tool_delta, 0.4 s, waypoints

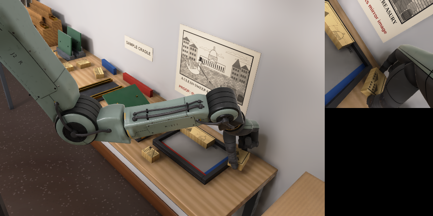R 259 583 643, 22 96 -15, 56 0 83, 38, tips 19 17 148, 20 97 150, 8 52 81, -13 49 72. Base. Camera 646, 3 55 84, 100 -5 0

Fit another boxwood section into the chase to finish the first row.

R535503478481501433485t500511499i501490499m500501496r500501497 B500500500
